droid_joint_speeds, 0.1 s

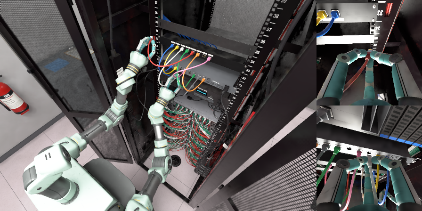R joints 58 -8 -36 77 -41 -47 0, 749 33 1356, 91 5 42, -16 96 24, 9, tips 0 -12 146, 10 8 146, -12 4 146. L joints 72 4 -16 97 3 -63 -22, 696 171 1562, 89 5 46, 18 87 -45, 8, tips 0 11 145, 13 -7 147, -9 -4 145. Torso joints 461. Base. Camera 126 -322 1965, 50 40 -77, 60 -80 -2

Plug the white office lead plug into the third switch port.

[0.13, 0.38, -0.14, 0.09, 0.58, 0.52, -0.13, 1.00, 0.000, 0.000, 0.000, 0.000, 0.000, 0.000, 0.000, 0.000, 0.000, 0.00, 0.00, 0.00, 0.00, 0.00, 0.00, 0.00, 0.92, 0.000, 0.000, 0.000, 0.000, 0.000, 0.000, 0.000, 0.000, 0.000, 0.000, 0.000, 0.000, 0.00]
